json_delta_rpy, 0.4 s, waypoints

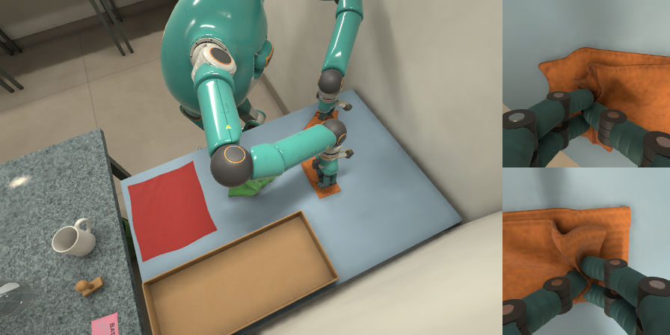R 462 -356 30, 11 -16 -98, 57 -80 19, 0, tips 0 -8 145, 12 4 147, -12 4 147. L 427 -66 32, 10 30 -95, -31 -90 -31, 0, tips 0 7 145, 12 -3 147, -12 -4 147. Base. Camera 368 -741 833, -17 41 -89, 96 29 -5

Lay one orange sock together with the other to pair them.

{"right": {"position": {"x": 5.1, "y": 1.0, "z": -6.5}, "rotation": {"roll": 0.0, "pitch": -0.1, "yaw": 0.0}, "thumb": {"thumb_x": 0.0, "thumb_y": 15.5, "thumb_z": -7.4}, "index": {"index_x": 0.0, "index_y": -13.1, "index_z": -6.7}, "middle": {"middle_x": 0.0, "middle_y": -11.5, "middle_z": -5.5}}, "left": {"position": {"x": 4.4, "y": 1.5, "z": -7.4}, "rotation": {"roll": -0.1, "pitch": -0.1, "yaw": 0.0}, "thumb": {"thumb_x": 0.0, "thumb_y": -15.8, "thumb_z": -7.9}, "index": {"index_x": 0.0, "index_y": 12.6, "index_z": -6.1}, "middle": {"middle_x": 0.0, "middle_y": 13.9, "middle_z": -6.7}}, "base": {"forward": 0.0, "left": 0.1, "turn_left": 0.0}}
